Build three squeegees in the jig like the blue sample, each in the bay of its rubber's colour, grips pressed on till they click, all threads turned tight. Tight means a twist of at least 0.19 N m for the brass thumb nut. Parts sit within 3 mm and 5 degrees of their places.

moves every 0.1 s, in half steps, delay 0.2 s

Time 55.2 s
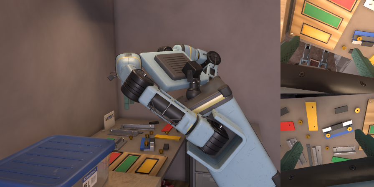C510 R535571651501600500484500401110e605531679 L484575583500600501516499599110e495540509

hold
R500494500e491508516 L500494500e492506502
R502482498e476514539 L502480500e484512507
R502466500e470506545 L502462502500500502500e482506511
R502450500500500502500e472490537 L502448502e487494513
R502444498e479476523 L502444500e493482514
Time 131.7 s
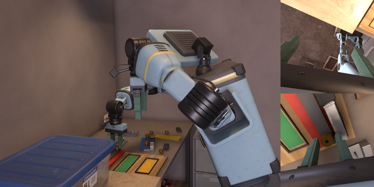C510 R465636605500600500406500535033e514562662 L498560480500600500516500599110e537541425

hold
hold
hold
R500500500500508500500
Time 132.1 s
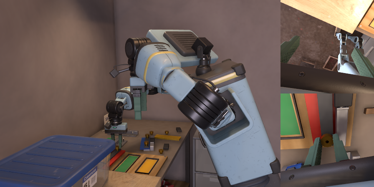C510 R466636605500600500401500516023e514562662 L498560480500600500516500599110e537541425

R500500500500546500500
R500500500500586500500
R500500500500604500500
R500500500500608500500e500492498
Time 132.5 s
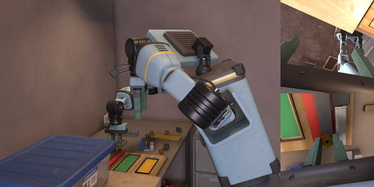C510 R466636605500600500408500538023e514562662 L498560480500600500516500599110e537541425

R500500500500608500500
R500500500500610500500
R500500500500608500500
R500500500500610500500e498488496
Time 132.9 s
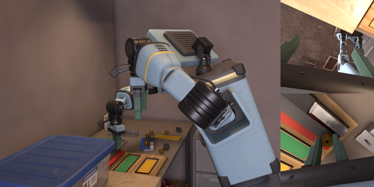C510 R466636605500600500463500593023e514561662 L498560480500600500516500599110e537541425

R500500500500608500500
R500500500500610500500
R500500500500610500500
R500500500500608500500
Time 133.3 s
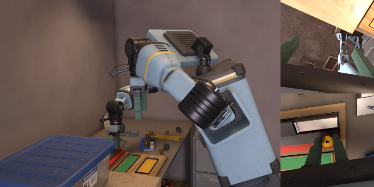C510 R466636605500600500542500591023e514559662 L498560480500600500516500599110e537541425

R498500500500608500500
R498500500500602500500e498490496
R498500500500566500500
R500500500500526500500
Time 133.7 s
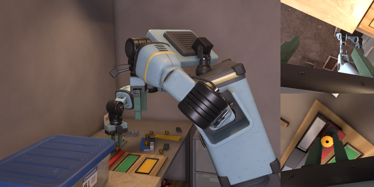C510 R466636605500600500594500534023e514558661 L498560480500600500516500599110e536541425

hold
hold
R498500500500502500511
hold
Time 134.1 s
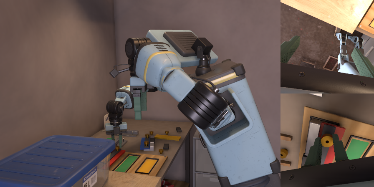C510 R466636605500600500599500516023e514558661 L498560480500600500516500599110e536541425

hold
hold
hold
hold
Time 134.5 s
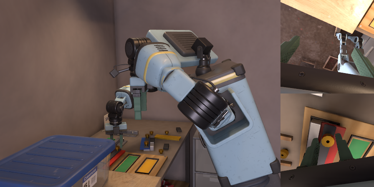C510 R465636605500600500599500515034e514558661 L498560480500600500516500599110e536541425

R500478500
R502460506498498500508
R500462544498486500500
R500480588500472500500
R499492614500464500500
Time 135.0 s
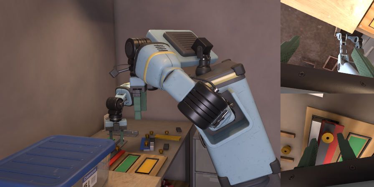C510 R466630608500600500598500519042e516555664 L498560480500600500516500599110e536541425

R499498618500462500500
R499500620502462500500e548502558
R499500620502462500500e548502552
R499500620500462500500e548504548
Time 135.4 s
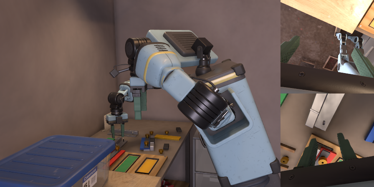C510 R465629633500600500589500545042e526556678 L498560480500600500516500599110e536541425

R501504622500460500500
R501502620502460500500
R499500620502462502500
R499500620500462502500
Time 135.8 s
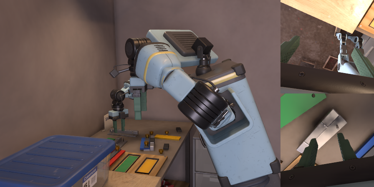C510 R465629659500600500573500568042e535558687 L498560480500600500516500599110e537541425

R501502618500460500500
R501502620502460500500
R499500616502462500500
R500500598502468500500
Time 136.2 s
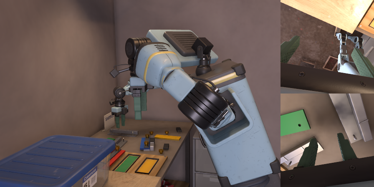C510 R464629685500600499550501586042e541561692 L498560480500600500516500599110e537541425

R501500574502474500500e496502498
R500500542
hold
hold
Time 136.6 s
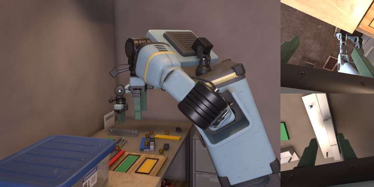C510 R464630701500600500534500594042e540562692 L498560480500600500516500599110e536542425

R500500498500498500500
R500500500
hold
R502504498
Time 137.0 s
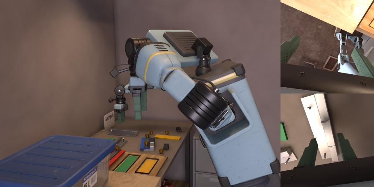C510 R464629701500600500533500594042e540562691 L498560480500600500516500599110e536541425

R512520495
R524538493
R528544493500498500500
R524544493
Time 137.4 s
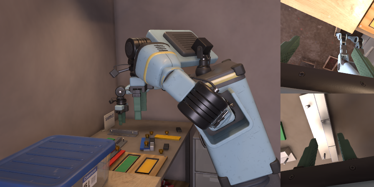C510 R467634700500600500533500594042e543563693 L498560480500600500516500599110e536541425

R514538497
R508534498
R502530500
R500526500
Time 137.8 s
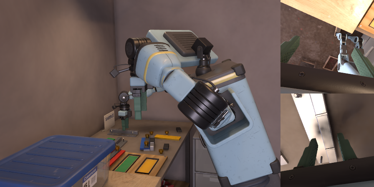C510 R470642699500600500532500595042e545567695 L498560480500600500516500599110e536541425

R500516500
R500506500
hold
R500500500500500500460
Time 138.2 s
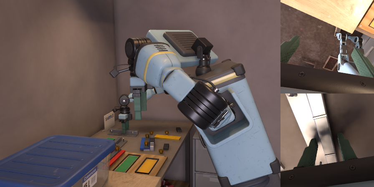C510 R470646699500600500532500595042e545568694 L498560480500600500516500599110e536541425

R500500500500500500460
R500500500500500500460
R500500500500500500473
hold
hold
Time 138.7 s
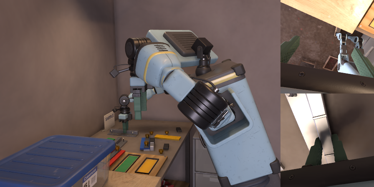C510 R470646699500600500532500595021e545568694 L498560480500600500516500599110e536541425

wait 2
R500474500
R500446498
R499416488500496502500
R501406470500488500500e516454505
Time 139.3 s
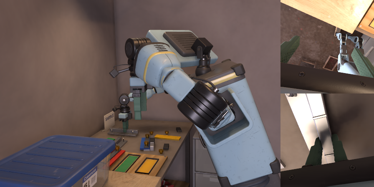C510 R470641699500600500532500595021e546566695 L498560480500600500516500599110e536541425

R505430434500474500500
R506470400500462500500
R509496382500454498500
R507496378498452500500
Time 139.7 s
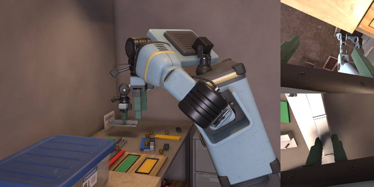C510 R472627686500600501515499599021e548559696 L498560480500600500516500599110e537541425

R509498378498452500500
R509498380498454500500e469492481
R509498378498454500500e465490476
R509498380500454500500e459490470
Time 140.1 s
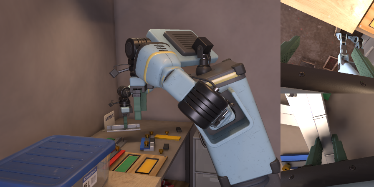C510 R474627661500600500480500598021e543558693 L498560480500600500516500599110e537541425

R509498380500454500500e453490464
R509500378498452500500e450492458
R509500380498454500500
R509496380500454502500
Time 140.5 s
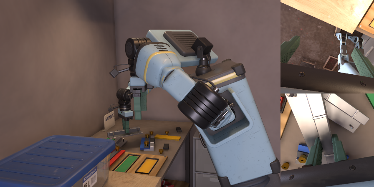C510 R476627635500600500447500585021e533556686 L498560480500600500516500599110e536541425

R511500380500454500500
R511498378498452500500
R509498380498454500500e447496426
R509498382500456500500e449494420
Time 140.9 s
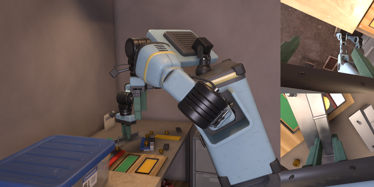C510 R479627609500600500421500561021e521556673 L498560480500600500516500599110e537541425

R509502390500460500500e455500420
R508512402500468500500e463510426
R505520420498482502500e473514439
R506526442498492500500e480516451
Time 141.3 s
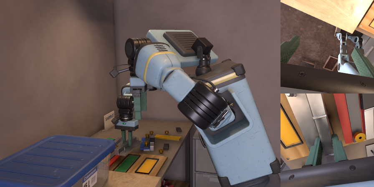C510 R481628586500600501407500536021e511556655 L498560480500600500516500599110e536541425

R503518468
R500506490500500500500
hold
hold
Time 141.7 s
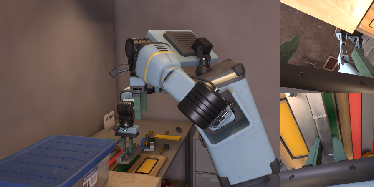C510 R481632578500600500405500532021e509559648 L498560480500600500516500599110e536541425

hold
R490510506
R482524511
R479530513
R480526511
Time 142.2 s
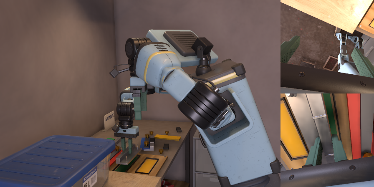C510 R480634579500600500405500532021e509560649 L498560480500600500516500599110e537541425

R488520505
R498516502
R500512500
R500510500
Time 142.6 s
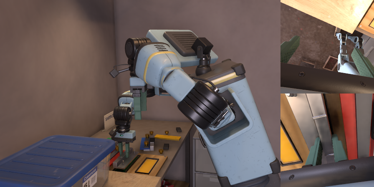C510 R477639580500600500405500533021e508564648 L498560480500600500516500599110e537541425

R500510500
R500510500
R500512500
R500514500
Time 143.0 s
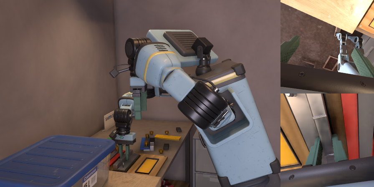C510 R477642580500600500405500532021e508565648 L498560480500600500516500599110e537541425

hold
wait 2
R500502500
R498502500500500500512
R498500500
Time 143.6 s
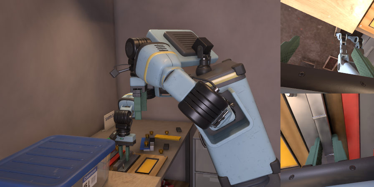C510 R477643580500600500405500533021e508566648 L498560480500600500516500599110e536541425

hold
hold
hold
hold
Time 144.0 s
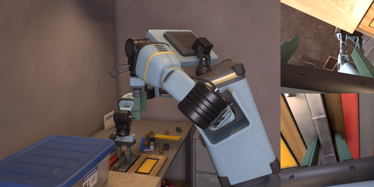C510 R476643580500600500405500533033e508566648 L498560480500600500516500599110e536541425

R500474500
R500448504500500500509
R493434528
R484440557500498500500
R474462585
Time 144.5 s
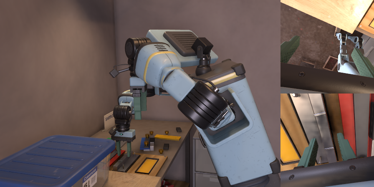C510 R476634582500600500405500533042e509561651 L498560480500600500516500599110e537541425

R470488605500498500500
R469500615e533498565
R469502615500498500500e534498559
R467500613e532502551
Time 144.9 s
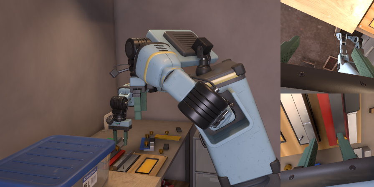C510 R470629603500600500405500531042e516559665 L498560480500600500516500599110e536541425

R467500613500498500500e530508545
R469500613502496500500e528506539
R469502611e527506533
R472500593e519502523
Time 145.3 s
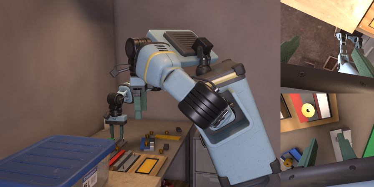C510 R463629627500600500404500529042e523560675 L498560480500600500516500599110e537541425

R479500571
R490502538500498500500
hold
R500500500
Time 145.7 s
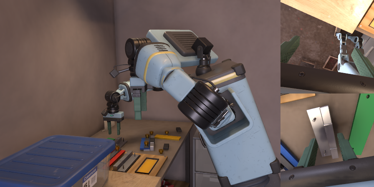C510 R458629643500600500404500528042e526560679 L498560480500600500516500599110e537541425

hold
hold
hold
R503520514500502500500
R507540526
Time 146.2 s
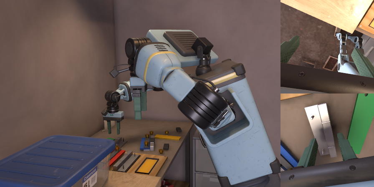C510 R458629643500600500404500528042e526560679 L498560480500600500516500599110e537541425

R509548532
R507542526
R505538516
R502534506
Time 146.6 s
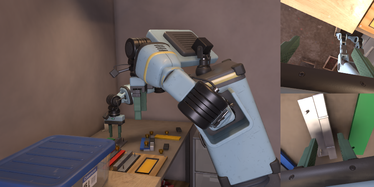C510 R459638648500600500404500529042e528565681 L498560480500600500516500599110e536541425

R500532502
R500528502
R500516500
hold
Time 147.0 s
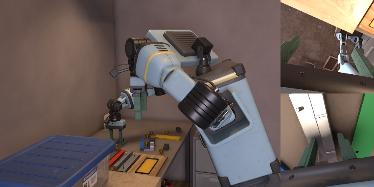C510 R460645649500600500404500529042e528568681 L498560480500600500516500599110e537541425

hold
R500500500502502500460
R500500500502502500460
R500500500500500500464
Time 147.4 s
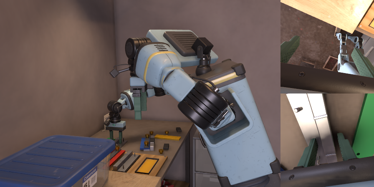C510 R460646649500600500404500529035e528568681 L498560480500600500516500599110e537541425

hold
hold
hold
R500474500
R500446498
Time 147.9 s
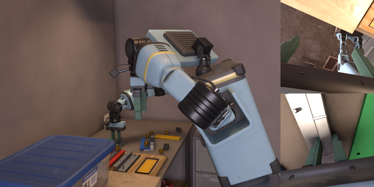C510 R460646649500600500404500529021e528568681 L498560480500600500516500599110e537541425

R502418490
R513408477
R530432447e508462504
R548468416498502500500e498472496
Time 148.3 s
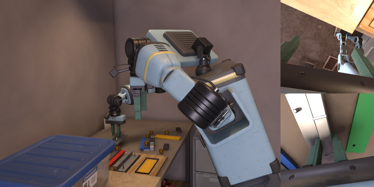C510 R461631647499600500404499529021e529562682 L498560480500600500516500599110e537541425

R556490400
R556496400
R556498398
R556500398498502498500
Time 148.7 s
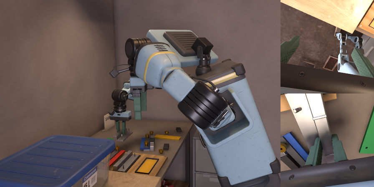C510 R472626628499600500405499530021e528557681 L498560480500600500516500599110e536541425

R556500398
R556500398e466490455
R556498398500502500500e464486448
R558498398e462488442
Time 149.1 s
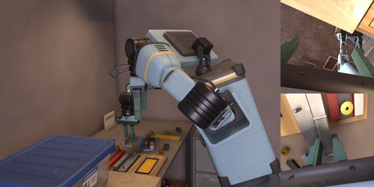C510 R485627607500600500405500531021e522556673 L498560480500600500516500599110e537541425

R558500398
R556500400
R554504406
R550510416498502498500
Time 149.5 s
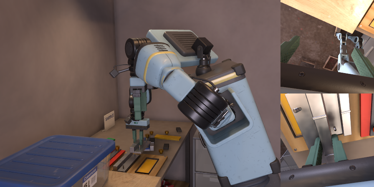C510 R497627585499600500405499532021e514554660 L498560480500600500516500599110e536541425

R539516434
R526520451
R515516473500500500500
hold
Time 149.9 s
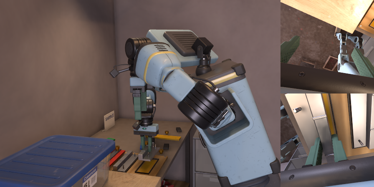C510 R506630570500600500406500533021e508557647 L498560480500600500516500599110e537541425

hold
hold
hold
R490512506
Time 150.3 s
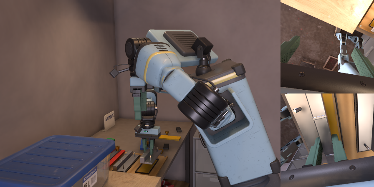C510 R506631569500600500406500533021e508557645 L498560480500600500516500599110e537541425

R480526511500498500500
R475532515e502512510
R479528513
R488520507
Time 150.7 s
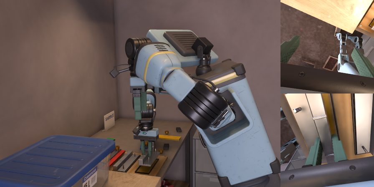C510 R503636571500600500405500532021e508560646 L498560480500600500516500599110e537541425

R496516502
R500512500
R502512500
R502510500
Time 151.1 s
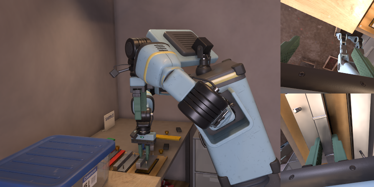C510 R501640572500600500405500532021e508562647 L498560480500600500516500599110e537541425

R500512500
R500512500
R500512500
R500510502
